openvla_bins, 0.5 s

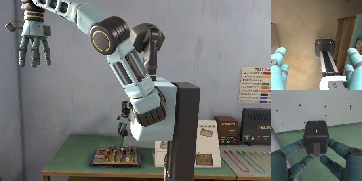R -115 326 1759, -22 96 19, -11 17 -98, 32, tips 18 -24 131, 19 24 131, -19 14 129, -19 -15 129. L -339 -95 763, -3 99 16, -4 -17 99, 112, tips 19 66 131, 19 -66 131, -19 -66 131, -19 66 131. Base. Camera 702, 3 -99 -17

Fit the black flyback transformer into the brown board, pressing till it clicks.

128 114 126 128 128 128 39 128 128 128 128 128 128 128 128 128 128 128 128 128 113 126 128 128 128 255 128 128 128 128 128 128 128 128 128 128 128 128 128 128 128
